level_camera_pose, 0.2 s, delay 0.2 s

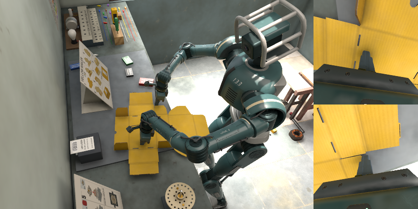R 20 1121 1023, -18 98 -2, -7 1 100, 0. L -56 1120 742, -17 98 -1, -6 0 100, 0. Base. Camera 1148, 1 74 67, 100 -2 0
R505780506482598498493501600000 L486780436483598499494500600000 B500500500

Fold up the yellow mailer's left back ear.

R505776504484596476493523597000 L486783436483599499494500600000
